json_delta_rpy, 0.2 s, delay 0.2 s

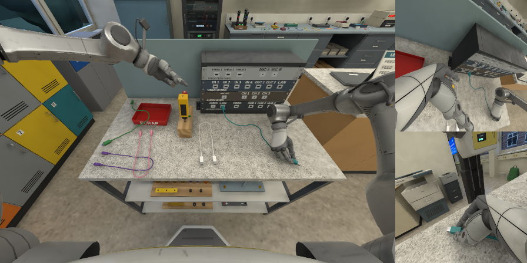R 440 -429 875, -52 -55 -65, -71 70 -1, 6, tips 15 30 135, 18 57 135, 7 47 74, -11 44 65. L 620 55 1158, -31 -85 -43, -81 0 59, 74, tips 9 10 133, 17 -112 134, 6 -47 80, -11 -43 72. Base. Head 0 48. Camera 135 0 1411, 67 0 -74, 0 -100 0

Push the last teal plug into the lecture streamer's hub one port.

{"right": {"grip": 0.00, "thumb": {"thumb_x": 1.0, "thumb_y": 0.3, "thumb_z": 0.0}, "middle": {"middle_x": 0.0, "middle_y": 0.0, "middle_z": -1.9}, "ring": {"ring_x": 0.0, "ring_y": 0.3, "ring_z": -1.9}}}
